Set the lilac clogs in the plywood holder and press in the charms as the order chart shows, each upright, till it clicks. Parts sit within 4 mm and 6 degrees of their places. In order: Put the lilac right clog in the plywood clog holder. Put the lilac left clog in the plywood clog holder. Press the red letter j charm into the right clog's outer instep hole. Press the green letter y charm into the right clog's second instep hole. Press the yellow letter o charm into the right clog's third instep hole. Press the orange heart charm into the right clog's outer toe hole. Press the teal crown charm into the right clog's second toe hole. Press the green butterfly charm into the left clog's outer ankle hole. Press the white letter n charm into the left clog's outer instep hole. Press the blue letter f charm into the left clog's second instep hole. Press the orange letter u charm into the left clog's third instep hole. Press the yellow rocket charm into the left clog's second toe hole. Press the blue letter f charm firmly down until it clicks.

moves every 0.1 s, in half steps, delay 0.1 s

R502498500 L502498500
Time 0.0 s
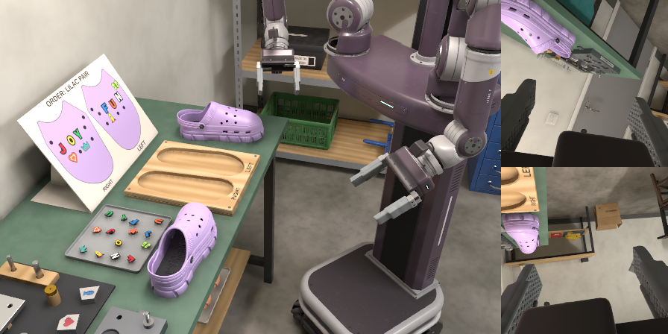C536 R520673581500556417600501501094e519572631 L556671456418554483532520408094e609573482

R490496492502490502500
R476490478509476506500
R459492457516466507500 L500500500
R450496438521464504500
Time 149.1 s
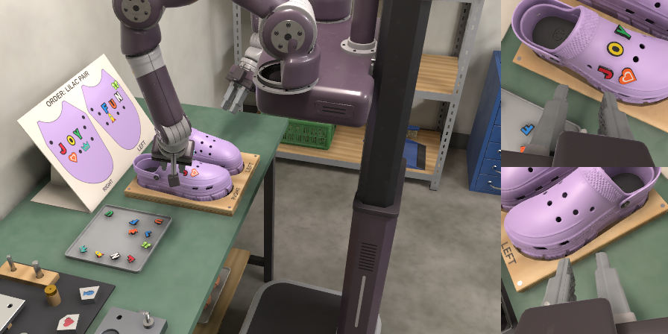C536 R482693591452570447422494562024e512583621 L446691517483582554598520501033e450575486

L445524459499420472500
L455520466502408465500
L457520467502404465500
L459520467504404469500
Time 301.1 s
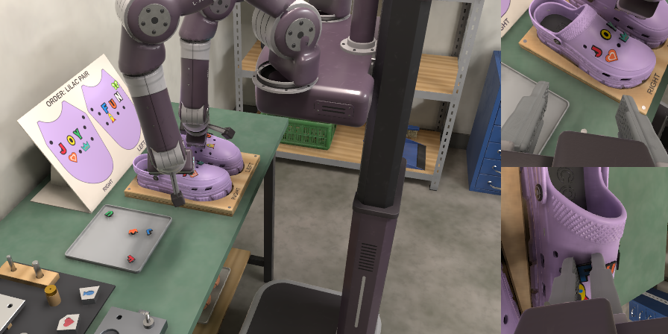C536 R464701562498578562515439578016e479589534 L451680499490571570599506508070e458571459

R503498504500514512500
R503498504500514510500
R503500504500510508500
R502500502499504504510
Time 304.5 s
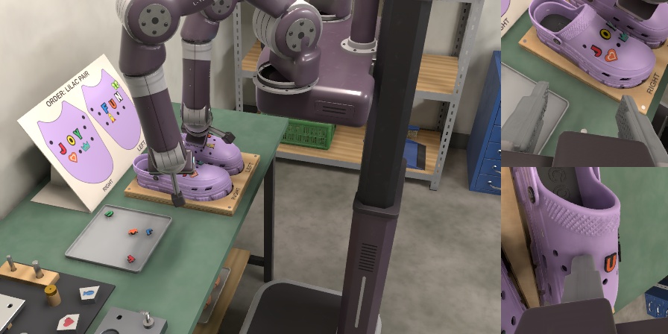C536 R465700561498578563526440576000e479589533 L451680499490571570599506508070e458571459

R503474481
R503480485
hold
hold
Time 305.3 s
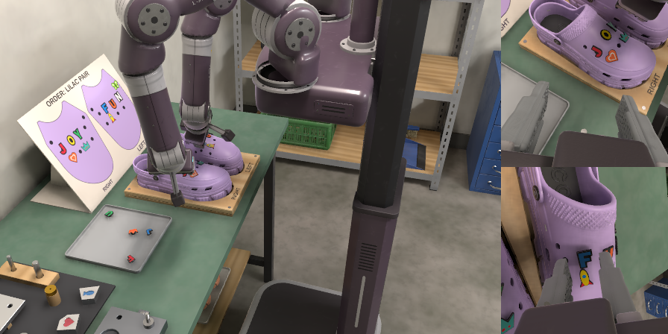C536 R465697559498578563527440576030e480585531 L451680499490571570599506508070e458571459

hold
R503476495500500500540
R502450491
R501426486
R503412483
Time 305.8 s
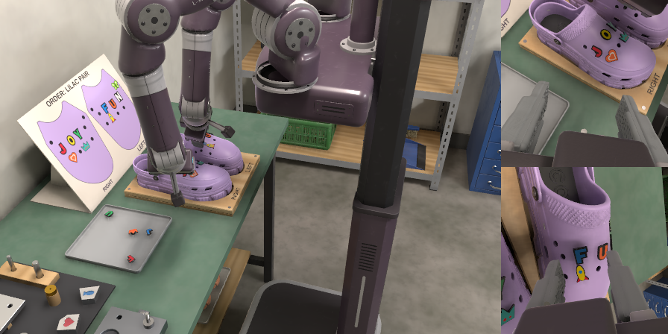C536 R465692557497578563527440576059e481581531 L451680499490571570599506508070e458571458

R503410481500500500500
R503418483
R502432487
R502448491
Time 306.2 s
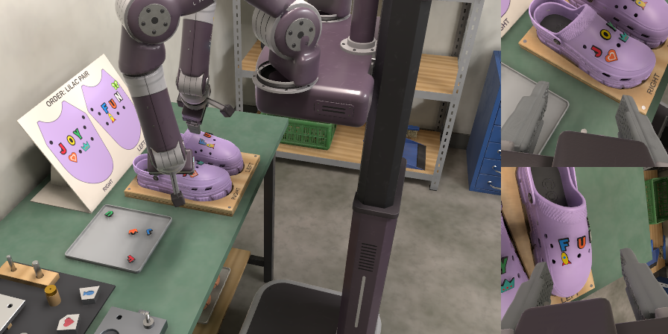C536 R465675554497578562526441576070e485564530 L451680499490571570599506508070e458571458

R501470496
hold
R502498502
hold
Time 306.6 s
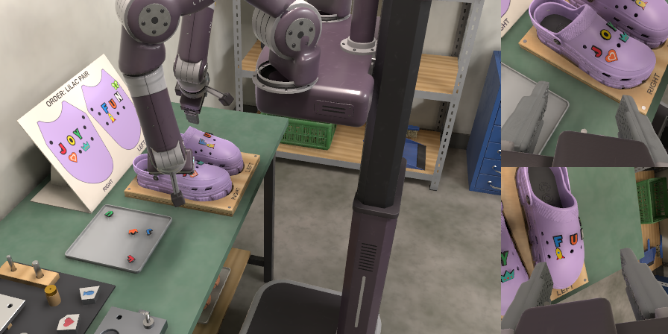C536 R465668552497578562526440576070e487559531 L451680499490571570599506508070e458571458

hold
hold
hold
hold
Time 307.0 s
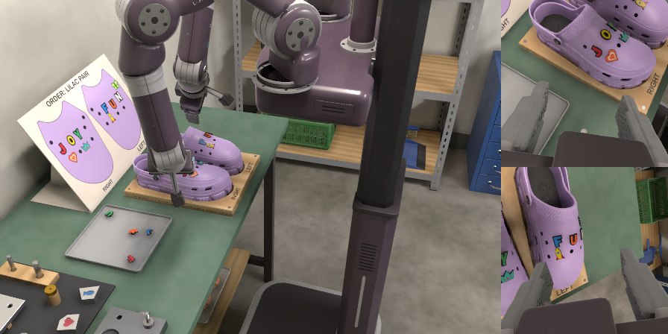C536 R465668552497578563526440576070e487559531 L451680499490571570599506508070e458571458

hold
hold
hold
hold
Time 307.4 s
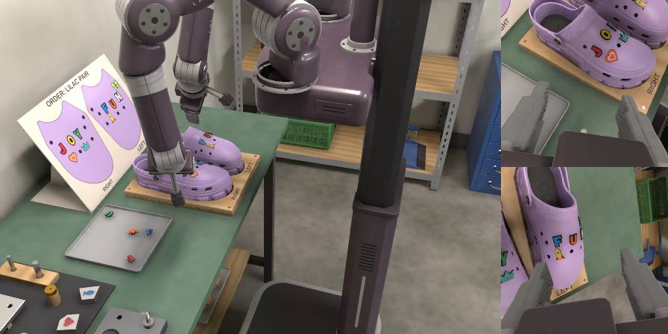C536 R465668552497578563526440576070e487559530 L451680499490571570599506508070e458571458

done
